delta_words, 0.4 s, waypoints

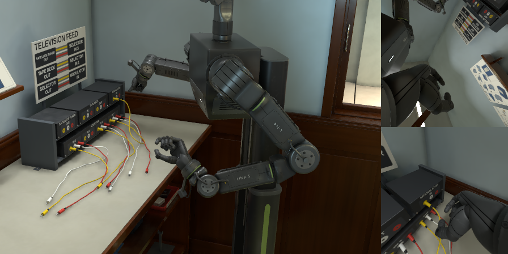R -262 694 2238, -55 83 -11, 5 16 99, 10, tips 15 23 90, 14 56 92, 6 36 62, -8 33 55, -18 33 50. L -90 601 1403, -89 -41 -21, 2 43 -90, 11, tips 14 -23 91, 14 -56 92, 6 -37 63, -8 -34 56, -18 -33 50. Base. Camera 892, 1 36 93, 100 -3 0

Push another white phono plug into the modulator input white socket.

R right 24 down 26 near 131 tipaway 3 ccw 29i500501500m500500500r500500500l500500500 L right 0 tipaway 0t500501500i500500500m500500500r500500499l501500499 B500500500
